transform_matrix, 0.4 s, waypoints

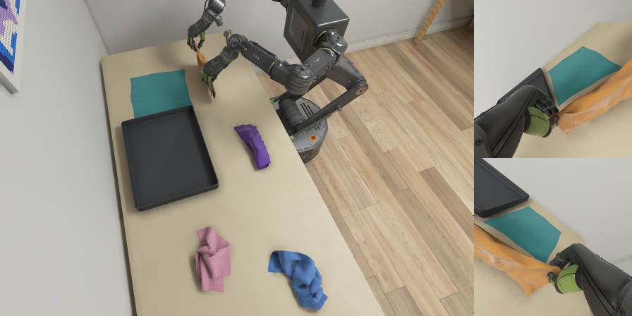R 573 -125 904, 6 5 -100, 100 0 6, 0, tips 15 46 122, 21 58 125, 4 58 124, -12 54 122, -27 56 109. L 572 114 907, 7 -5 -100, -100 3 -8, 1, tips 16 -43 122, 20 -59 125, 4 -59 124, -13 -56 122, -27 -58 109. Base. Camera 789 1081 1835, -17 -49 -85, -95 33 0
right matrix: 0.001 0.998 0.063 0.573 0.999 -0.004 0.047 -0.125 0.047 0.063 -0.997 0.904; gripper: 0.000; thumb: 0.015 0.046 0.122; index: 0.021 0.058 0.125; middle: 0.004 0.058 0.124; ring: -0.012 0.054 0.122; little: -0.027 0.056 0.109
left matrix: -0.031 -0.997 0.074 0.572 -0.999 0.027 -0.047 0.114 0.044 -0.076 -0.996 0.907; gripper: 0.001; thumb: 0.016 -0.043 0.122; index: 0.020 -0.059 0.125; middle: 0.004 -0.059 0.124; ring: -0.013 -0.056 0.122; little: -0.027 -0.058 0.109
base: 0.000 0.000 0.000

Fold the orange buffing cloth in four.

right matrix: 0.000 0.996 0.085 0.557 0.999 -0.004 0.048 -0.126 0.048 0.085 -0.995 0.884; thumb: 0.017 0.056 0.117; index: 0.021 0.047 0.121; middle: 0.004 0.055 0.123
left matrix: -0.033 -0.995 0.095 0.556 -0.999 0.029 -0.045 0.113 0.042 -0.097 -0.994 0.886; gripper: 0.000; thumb: 0.017 -0.055 0.117; index: 0.020 -0.050 0.122; middle: 0.004 -0.057 0.123; ring: -0.013 -0.057 0.122
